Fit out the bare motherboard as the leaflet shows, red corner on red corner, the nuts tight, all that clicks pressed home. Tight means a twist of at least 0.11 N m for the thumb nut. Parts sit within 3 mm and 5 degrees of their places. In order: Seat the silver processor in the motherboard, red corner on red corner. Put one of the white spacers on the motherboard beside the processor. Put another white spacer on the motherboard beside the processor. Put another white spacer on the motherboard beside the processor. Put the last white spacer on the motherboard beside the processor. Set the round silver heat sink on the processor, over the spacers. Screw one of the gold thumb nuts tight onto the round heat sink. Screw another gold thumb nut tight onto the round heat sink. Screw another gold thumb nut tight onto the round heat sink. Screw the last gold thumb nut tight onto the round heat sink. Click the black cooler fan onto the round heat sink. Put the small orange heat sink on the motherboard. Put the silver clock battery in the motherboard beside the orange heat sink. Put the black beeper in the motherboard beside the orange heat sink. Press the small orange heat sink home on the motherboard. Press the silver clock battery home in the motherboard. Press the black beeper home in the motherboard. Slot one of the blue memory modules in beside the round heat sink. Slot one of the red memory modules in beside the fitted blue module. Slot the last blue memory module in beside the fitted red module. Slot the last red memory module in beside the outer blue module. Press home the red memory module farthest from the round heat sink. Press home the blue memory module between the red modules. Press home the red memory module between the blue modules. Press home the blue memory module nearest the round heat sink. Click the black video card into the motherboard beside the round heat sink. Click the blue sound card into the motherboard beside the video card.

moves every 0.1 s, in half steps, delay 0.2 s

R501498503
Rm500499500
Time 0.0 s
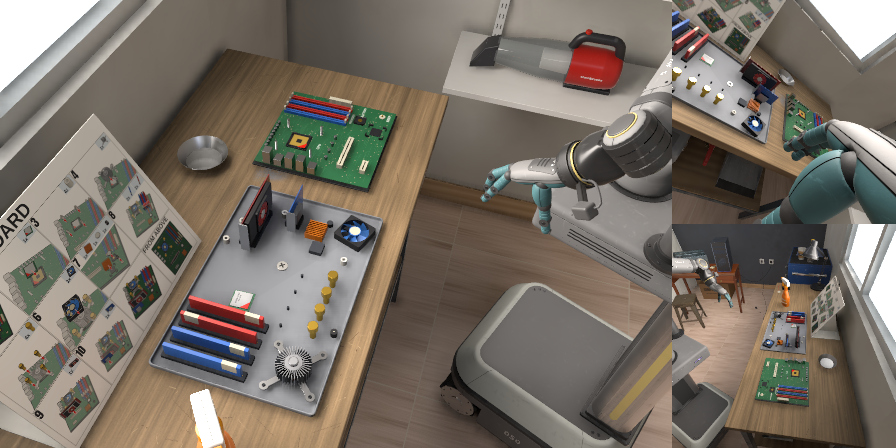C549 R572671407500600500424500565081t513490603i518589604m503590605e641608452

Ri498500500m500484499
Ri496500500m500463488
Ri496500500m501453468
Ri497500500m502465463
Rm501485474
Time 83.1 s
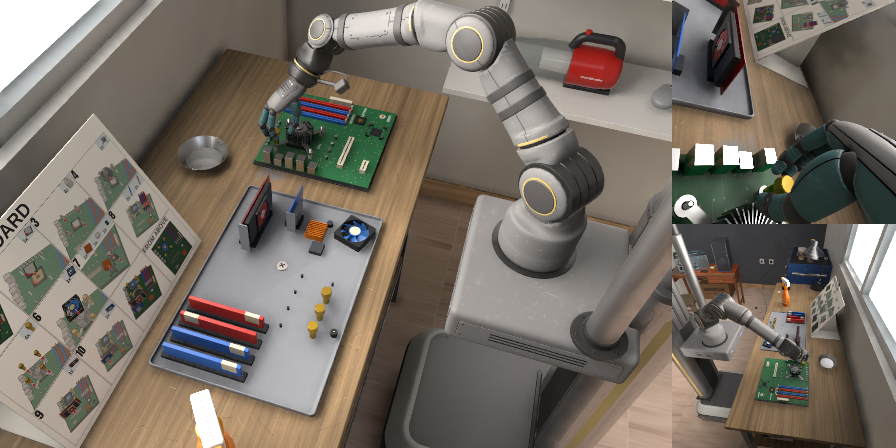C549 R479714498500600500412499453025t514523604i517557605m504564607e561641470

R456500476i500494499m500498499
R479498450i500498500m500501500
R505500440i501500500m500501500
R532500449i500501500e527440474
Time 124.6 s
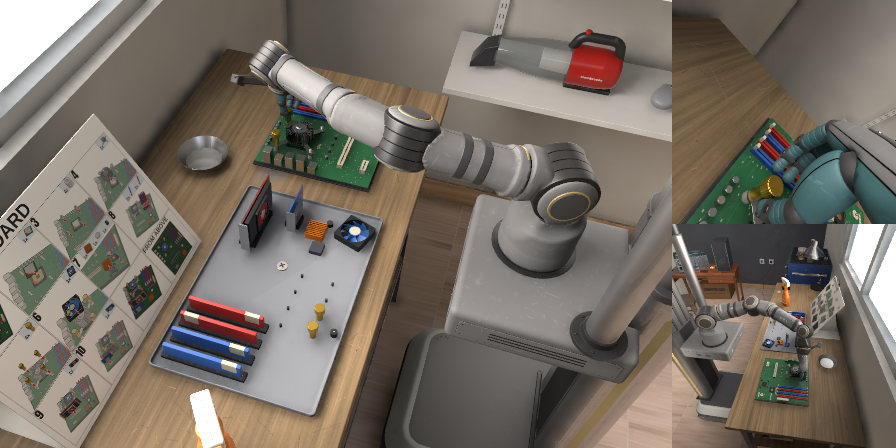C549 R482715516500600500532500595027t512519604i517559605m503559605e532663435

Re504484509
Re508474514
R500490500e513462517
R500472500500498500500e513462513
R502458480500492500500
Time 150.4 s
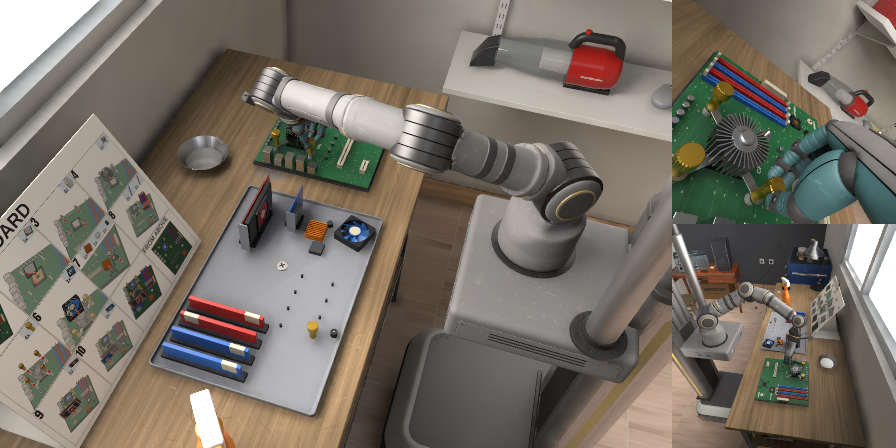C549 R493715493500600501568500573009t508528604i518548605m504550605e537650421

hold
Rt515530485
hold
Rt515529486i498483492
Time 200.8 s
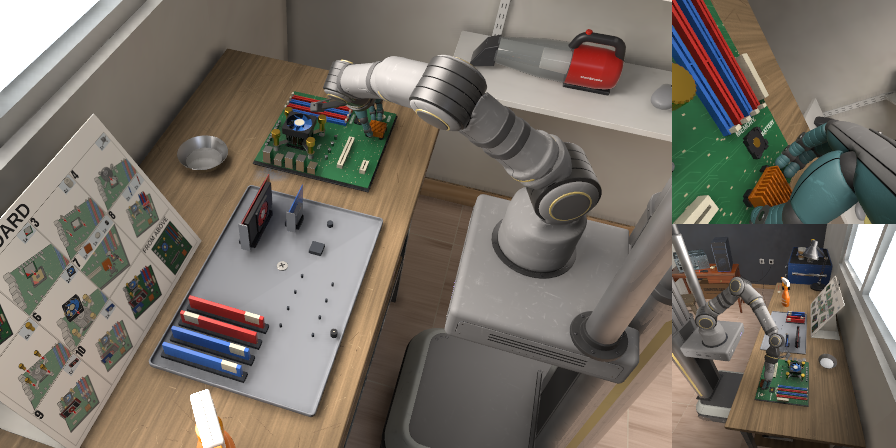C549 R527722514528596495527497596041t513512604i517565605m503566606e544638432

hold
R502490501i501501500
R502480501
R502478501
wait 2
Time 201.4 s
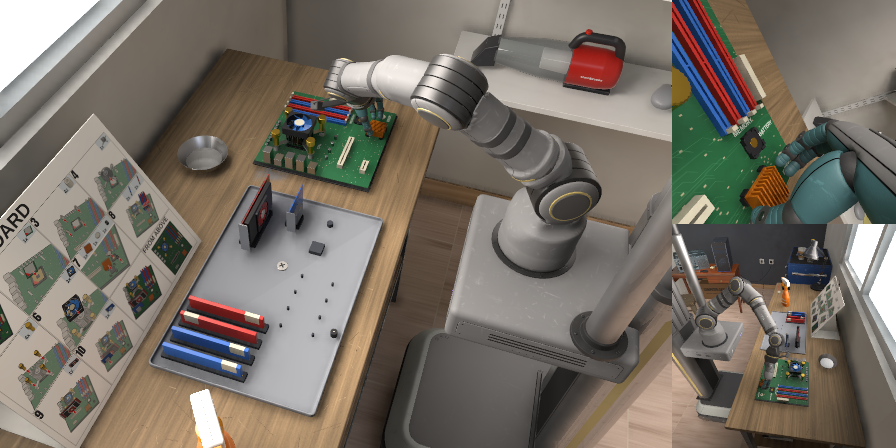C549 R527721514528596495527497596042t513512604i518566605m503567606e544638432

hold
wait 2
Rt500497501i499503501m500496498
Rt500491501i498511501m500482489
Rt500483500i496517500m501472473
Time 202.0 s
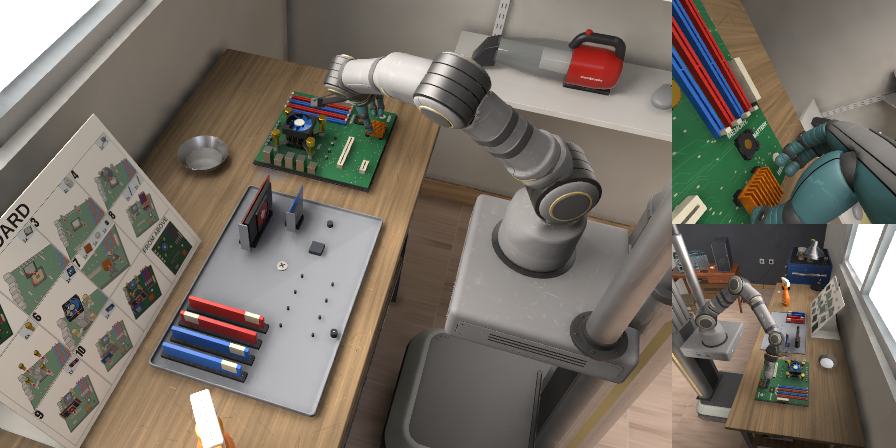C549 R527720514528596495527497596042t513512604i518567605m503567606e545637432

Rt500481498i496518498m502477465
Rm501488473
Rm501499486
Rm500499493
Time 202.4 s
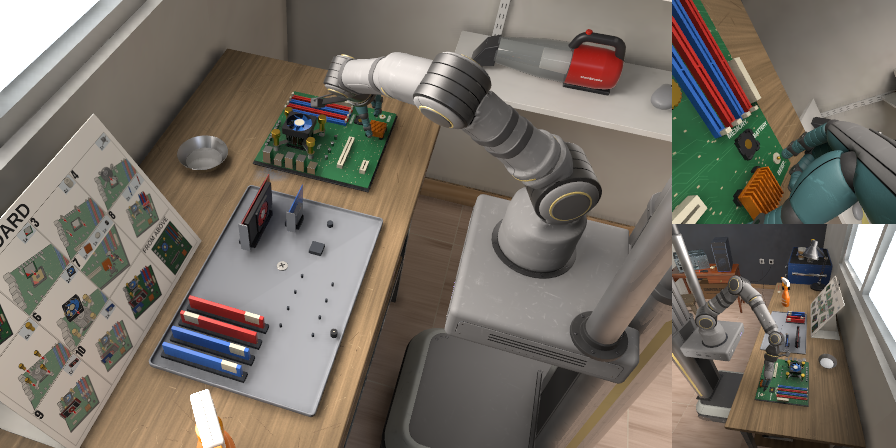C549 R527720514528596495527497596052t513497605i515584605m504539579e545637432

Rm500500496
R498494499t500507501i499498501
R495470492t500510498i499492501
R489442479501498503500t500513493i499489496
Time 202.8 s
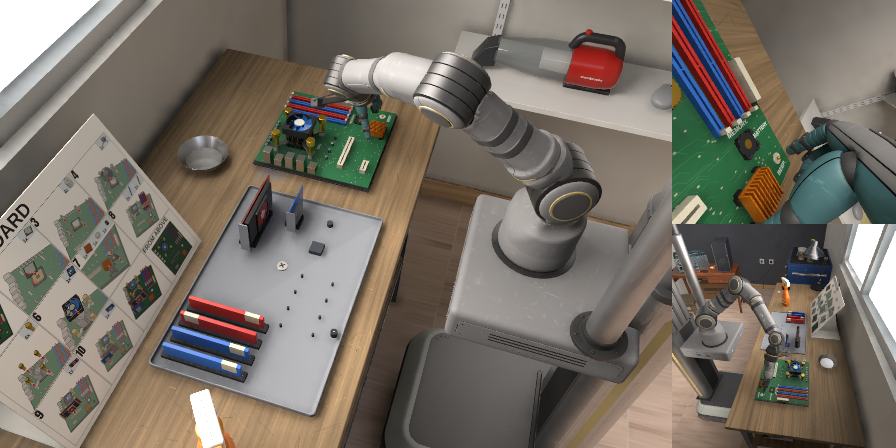C549 R527720514528596495527497596060t512490603i513589604m505537564e545637432

R470430438500494507500t500513487i500488490
R450434396501492510500t500511489i500489487
R432456357500490512500t501511493i501490491
R423474336501488514500t501509497i501490496
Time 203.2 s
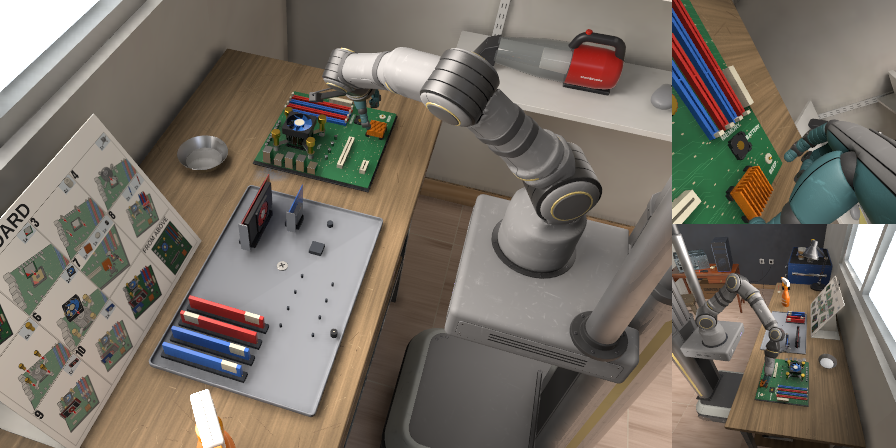C549 R526715512528596495526497596042t513503600i512577603m505537563e548633429

R420490326500488516500t500502499i500499498m500500499
R417496323500488516500t500504499i500496499m500500498
R417498323500488516500t500502500i500496500m501500500
R417498323500488516500m500500501
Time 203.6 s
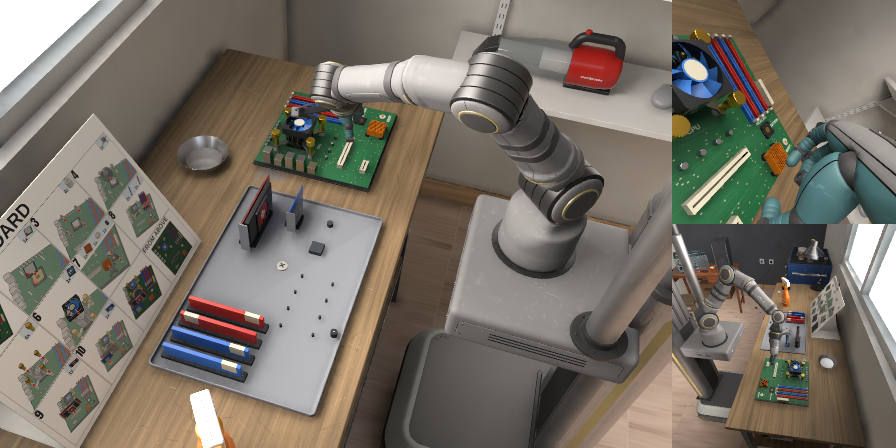C549 R514708489520598498520498598022t514516591i513564592m505537563e556628418

R417500323500488516500t500499500i500499500m500500501
R417500323500488516500t500501499i500497499m500500499
R416500324500488516500t501500500i500499500m500500499
R417504327500486516500t500501500i500498500
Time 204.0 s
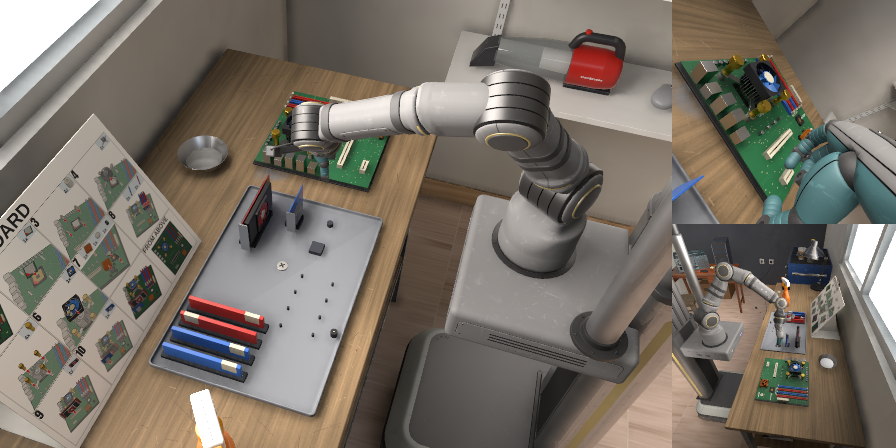C549 R501708462512599499514499599019t513517590i514561591m505537563e560627408

R426526342498488515500i500501501m500500501
R439552368499490513500i500501500
R459578408e473558451
R474592445
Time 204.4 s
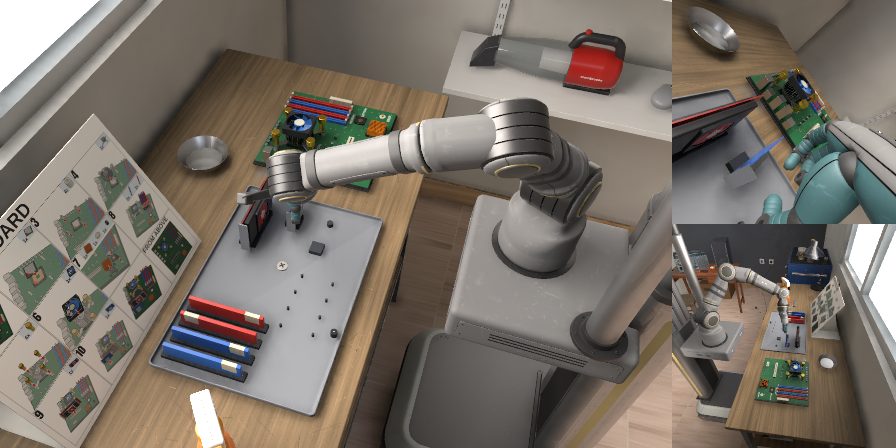C549 R490708439505600500509499600017t514518590i514559591m505537562e559632400

R488592477
R495580492499498502500
R498554499
R499530502
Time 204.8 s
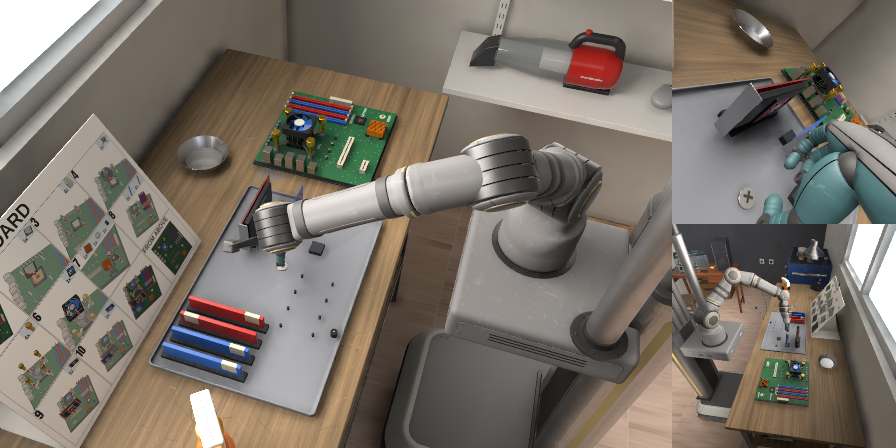C549 R483721424500600500505500600018t514518590i514560591m505537563e555641394

hold
R501504503
hold
hold
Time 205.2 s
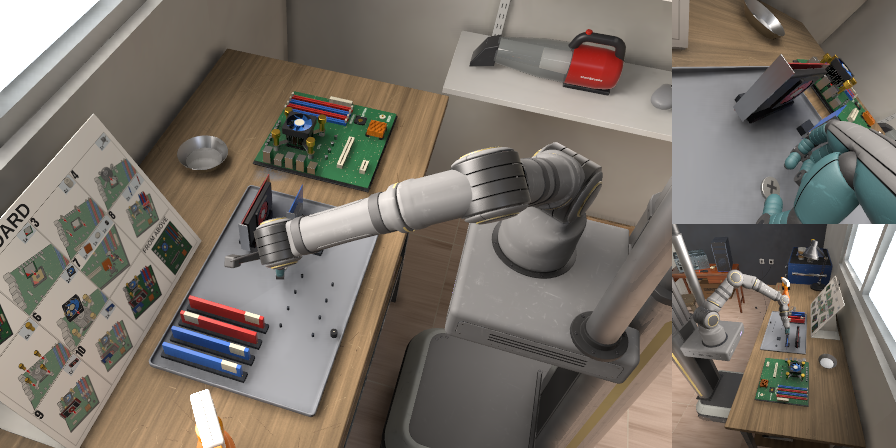C549 R483728423500600500505500600018t514518590i514560591m505537563e553644393

R501504503
R501510503500498500500
R501518503
R501522503
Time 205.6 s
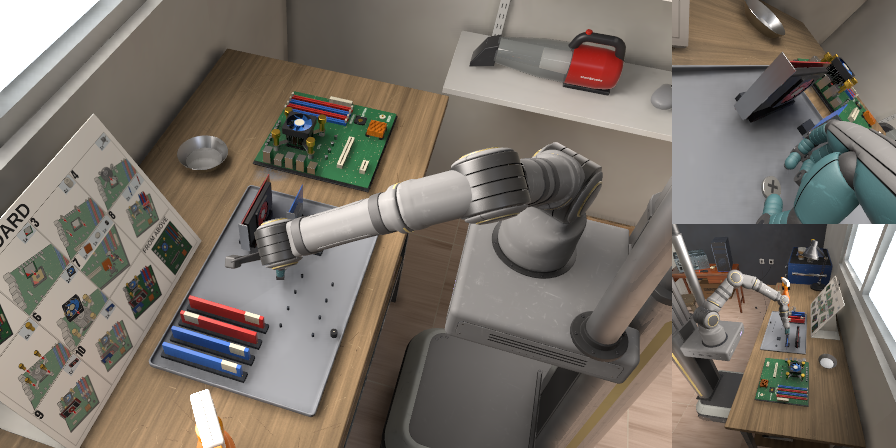C549 R483728423500600500505500600018t514518590i514560591m505537563e553644392

hold
hold
hold
R500502500
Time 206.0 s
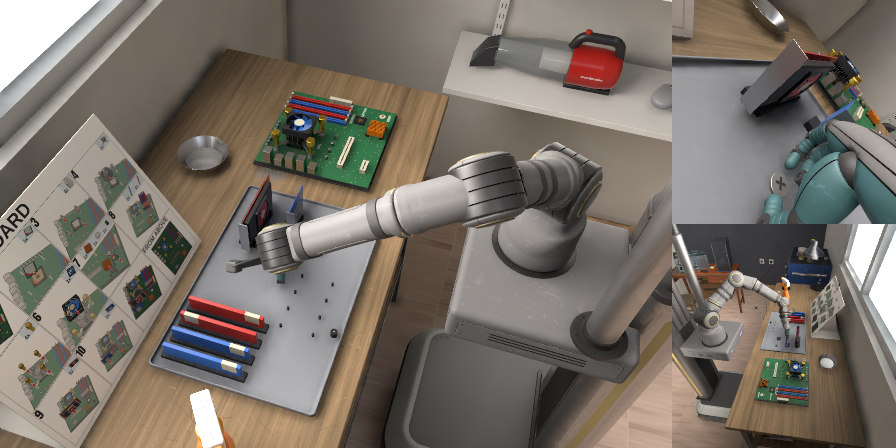C549 R483731424500600500504500600018t514518590i514560591m505537563e553645392

hold
hold
R500502500498500499500t501505500i500496501
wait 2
Ri500495500
Rt500501500
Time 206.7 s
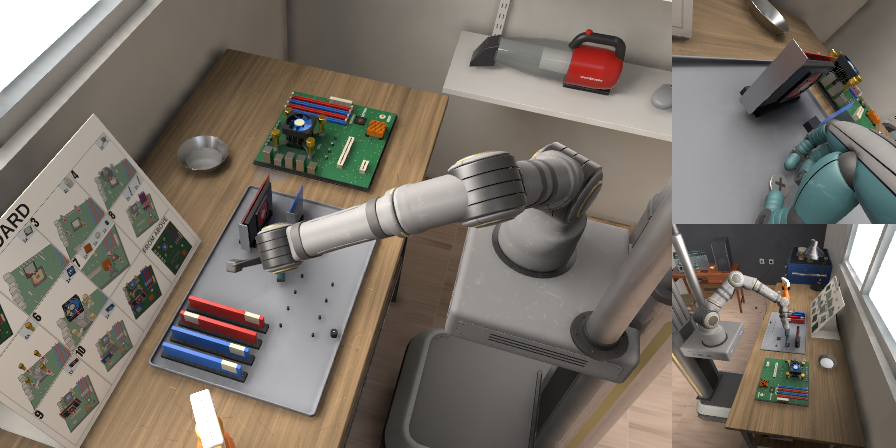C549 R483731424500600500504500600013t514522590i514559591m505537563e553645392

Rt500501500i500495500
Rt500502500i500495500
Rt500497500
Ri501496500
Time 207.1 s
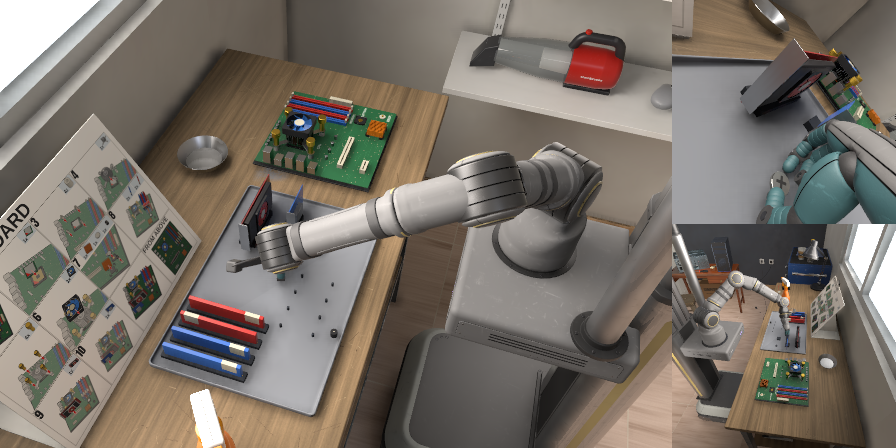C549 R483731424500600500504500600009t514524590i515555591m505537563e553645392

Rt500499500i500499500
Rt500504499i500498499m500500498
Rm500500497
Rt500504499i500498499
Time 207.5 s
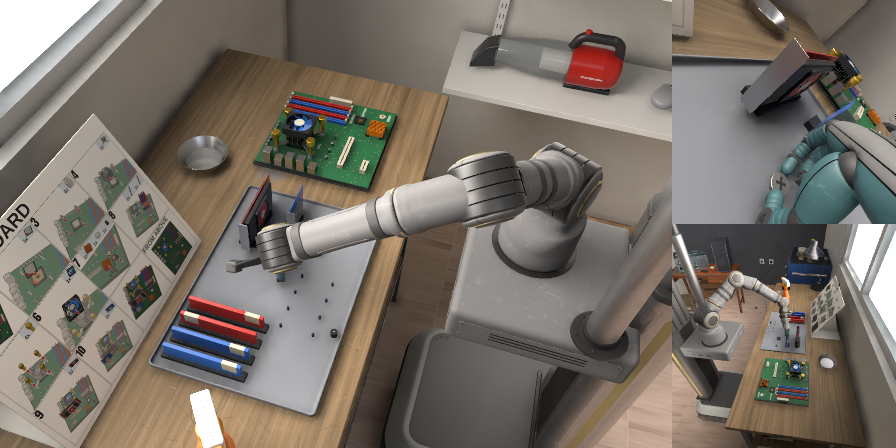C549 R483731424500600500504500600010t514522590i515552591m505537563e553645392

Ri500497499m500500497
hold
Rm500500497
R501496503
R501488503
R501476503m500500498
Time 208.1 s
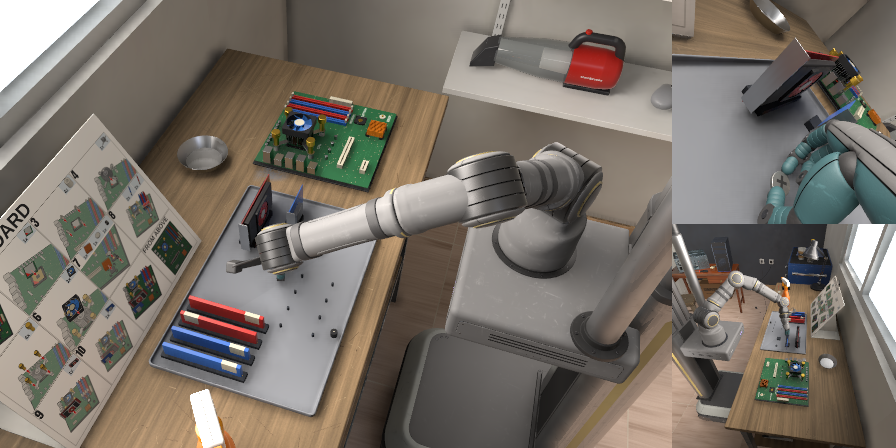C549 R483731423500600500504500600008t514524590i515553591m505537558e553645392

R501464503
R504442509
R509410524
R521388554
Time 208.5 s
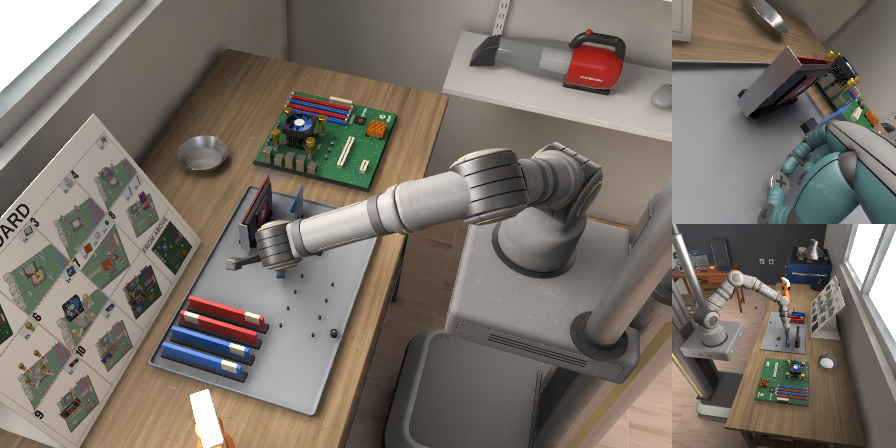C549 R483729423500600500504500600008t514525590i515553591m505537555e553644393

R535382593
R551400630
R560426657
R566454674
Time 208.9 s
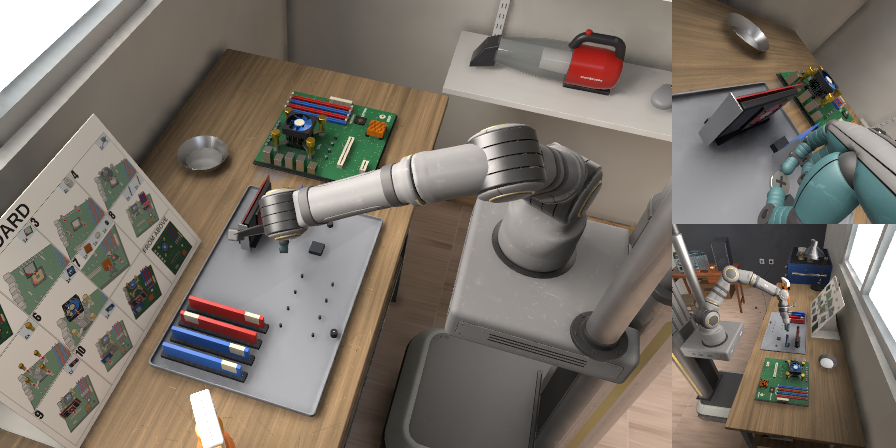C549 R485714429500600500504500600008t514525590i515553591m505537555e558635397

R571476682
R573490686
R573498686
R573500686
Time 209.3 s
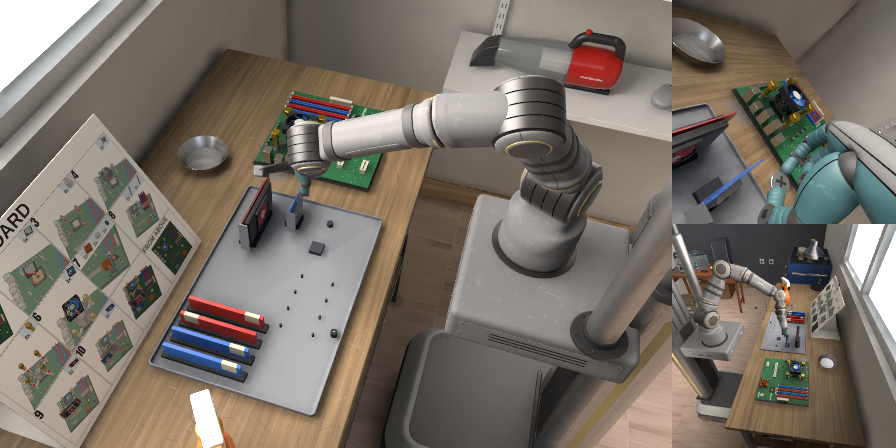C549 R494705454500600499504501600008t514525590i515553591m505537555e564625407

R573500686
R571504682502500501500
R570512676
R564526666
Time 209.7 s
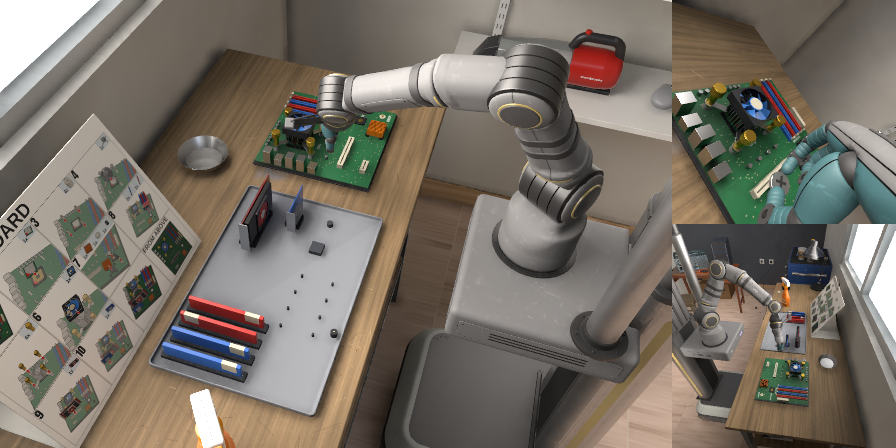C549 R505704482500600499504501600008t514525590i515553591m505537555e564622417

R560542654
R551560633t500503499i501496498m500501499
R542580606
R529588576
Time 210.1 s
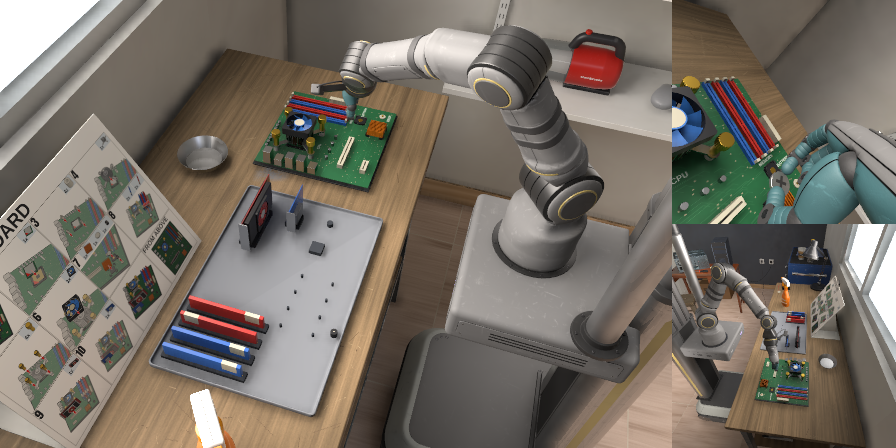C549 R515707507500600499504501600008t514525590i515553591m505537555e560623428

R519586546
R511568525
R504544512
hold
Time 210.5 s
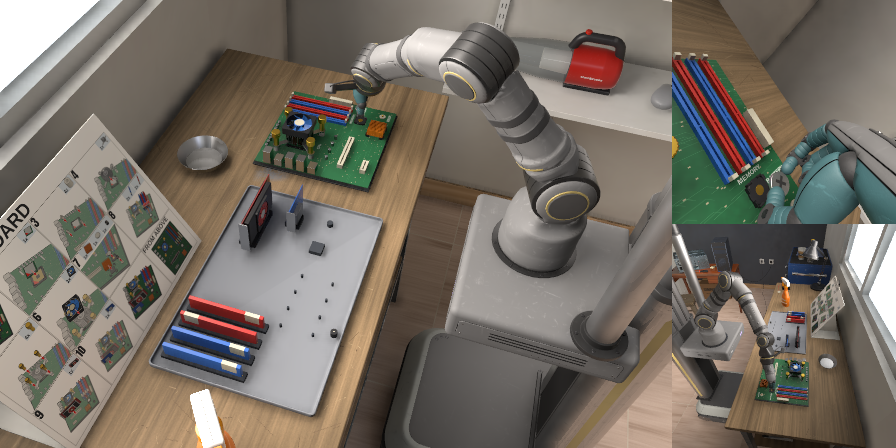C549 R520719521500600500504500600008t514525590i515553591m505538554e553629437

hold
R500502500
hold
hold
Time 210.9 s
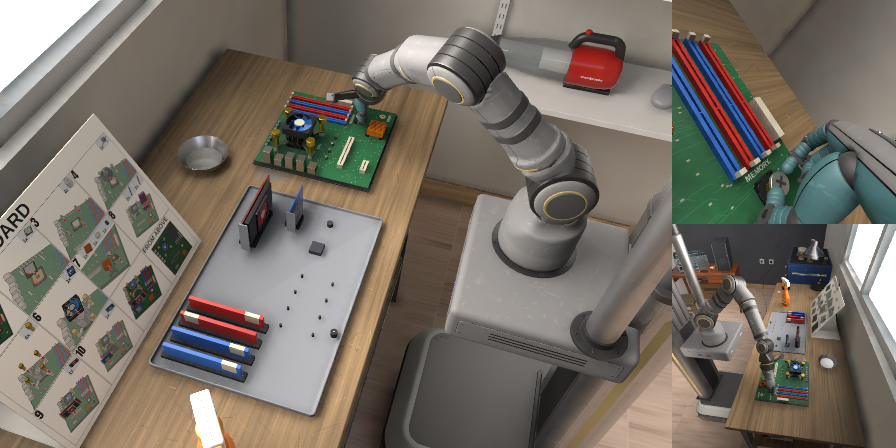C549 R521725523500600500504500600008t514525590i515553591m505538554e550632439

hold
R500502500497500505500
R501506498494502510500
R501510498
R500510500496500507500
R500508500
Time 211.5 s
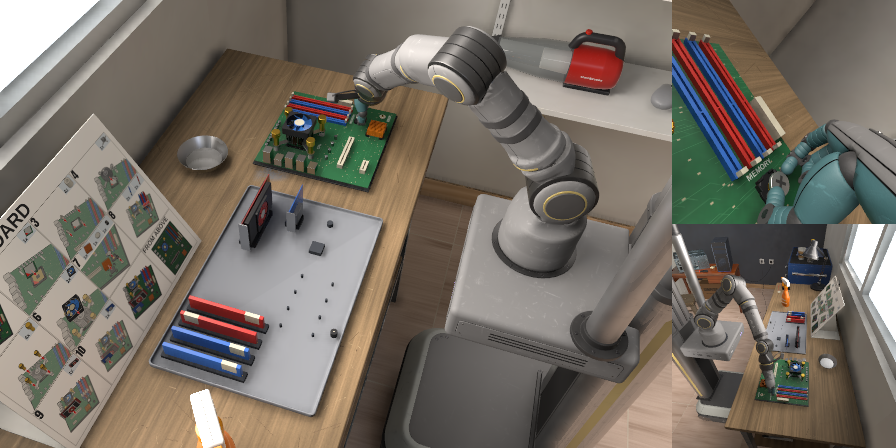C549 R521725522498600499504501600008t514525590i515553591m505538554e551632440

hold
hold
hold
hold
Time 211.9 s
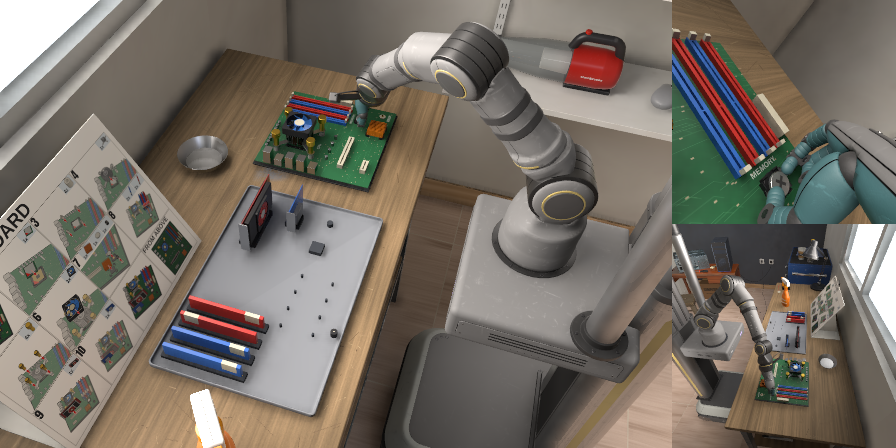C549 R520727522495600497504503600008t514525590i515553591m505538554e551631441

hold
Rt500502499i500498499
Rt500499500i500499500
Ri500501500
Rt500498500i500502500
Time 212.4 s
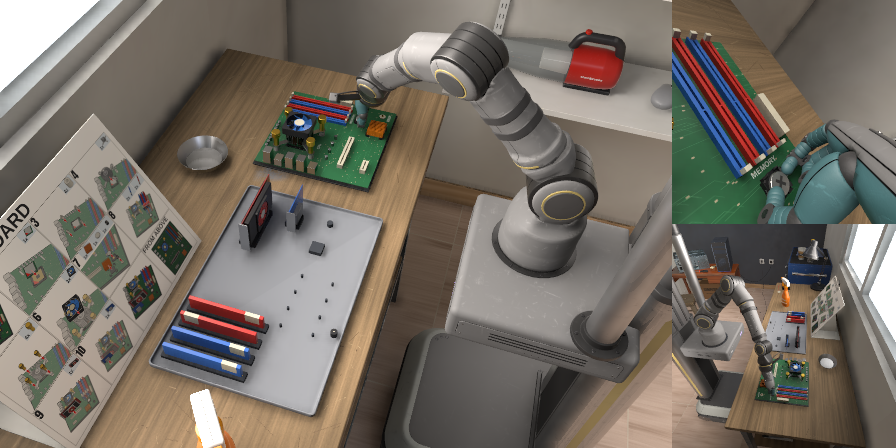C549 R521727522495600497504503600008t514525590i515553591m505538554e551631441

Rt500497500i500503500
Rt499497500i499505500m500499503
Rm500500505
Rt500499500m500499504
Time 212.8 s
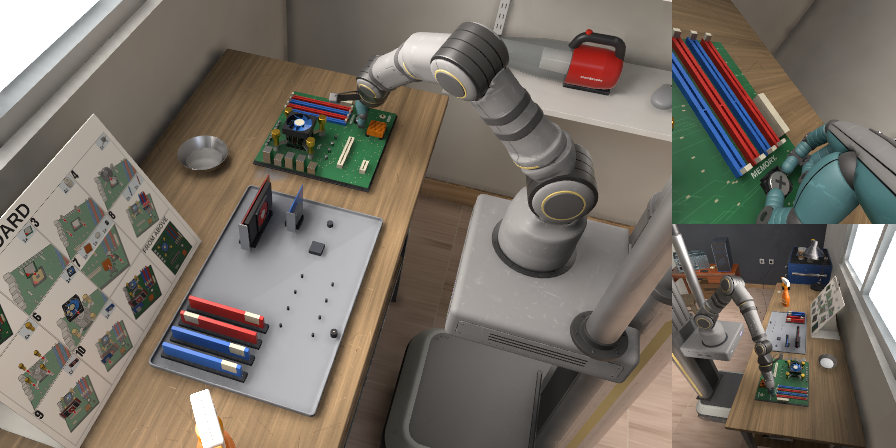C549 R521727522495600497504503600011t514523590i515554591m505538554e551631441

Rm500500503
Rm500500503
R502490501m500500503
R502472501
R502466501
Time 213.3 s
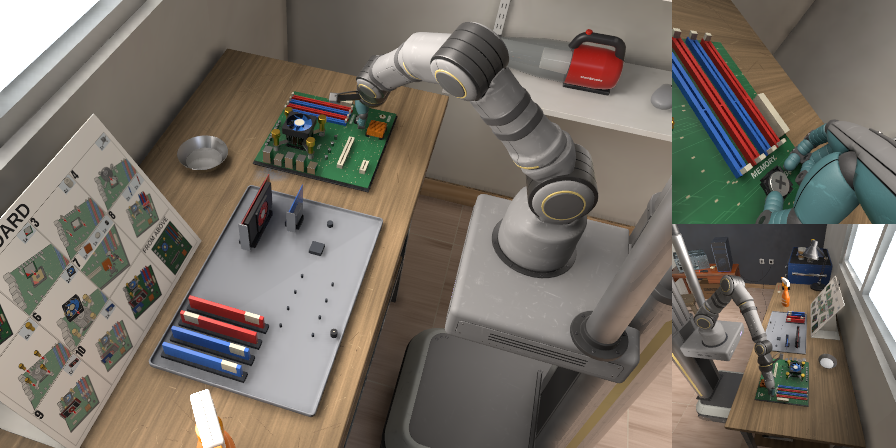C549 R521727522495600497504503600015t514520590i514558591m505537560e551631441

R500472500m500500501
hold
hold
hold
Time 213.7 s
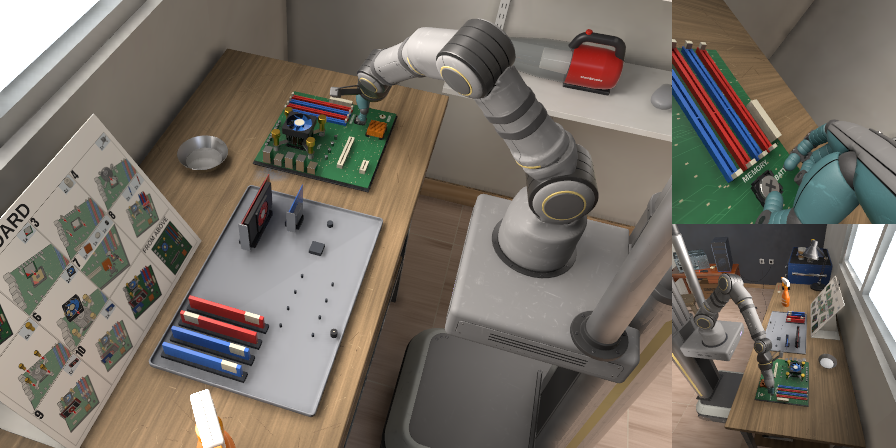C549 R521723522495600497504503600015t514520590i514558591m505537562e553629441

hold
Ri500501501
Rt500498504i499504505
Rt500490511i498513512
Rt500478513i499523512
